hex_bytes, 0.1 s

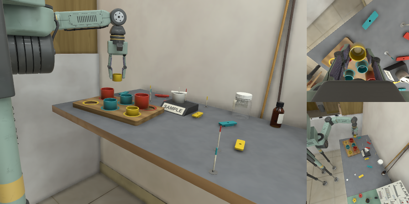R -159 154 978, 0 100 1, 96 0 28, 44. Base. Camera 273, 2 27 96, 100 -6 0

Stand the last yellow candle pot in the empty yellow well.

73F7257F9800800800B0E800800800
